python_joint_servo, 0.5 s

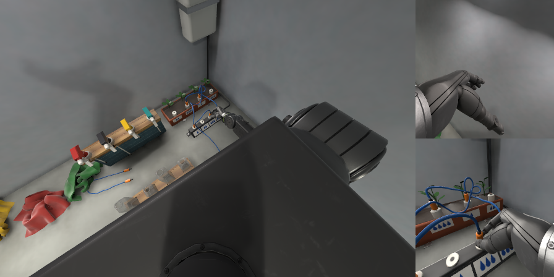R joints -7 19 2 75 41 -15 33, 490 -321 65, 49 50 -71, 73 -68 2, 2, tips 14 28 105, 14 48 106, 6 38 53, -8 36 47, -18 35 43. L joints 47 95 -7 143 61 -67 139, 434 281 710, 77 -56 -31, -60 -80 -3, 81, tips 13 10 103, 18 -89 104, 3 -89 105, -11 -90 102, -24 -88 86. Torso joints 916. Base. Head -34 66. Camera 101 -33 783, 34 -23 -91, -56 -83 0
right.servo_j([-0.120, 0.323, 0.038, 1.317, 0.724, -0.257, 0.582])
right.gripper.move(0.002)
right.move_thumb(0.014, 0.028, 0.105)
right.move_index(0.014, 0.048, 0.106)
right.move_middle(0.006, 0.038, 0.053)
right.move_ring(-0.008, 0.036, 0.047)
right.move_little(-0.018, 0.035, 0.043)
left.servo_j([0.824, 1.658, -0.116, 2.497, 1.059, -1.171, 2.423])
left.gripper.move(0.081)
left.move_thumb(0.013, 0.010, 0.103)
left.move_index(0.018, -0.089, 0.104)
left.move_middle(0.003, -0.089, 0.105)
left.move_ring(-0.011, -0.090, 0.102)
left.move_little(-0.024, -0.088, 0.086)
torso.move(0.916)
base.move(0.000, 0.000, 0.000)
head.move(-0.593, 1.148)

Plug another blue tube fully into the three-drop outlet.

right.servo_j([-0.102, 0.339, 0.000, 1.266, 0.757, -0.215, 0.572])
right.gripper.move(0.000)
right.move_thumb(0.017, 0.055, 0.093)
right.move_index(0.019, 0.023, 0.092)
right.move_ring(-0.009, 0.036, 0.047)
left.servo_j([0.817, 1.648, -0.107, 2.495, 1.057, -1.179, 2.418])
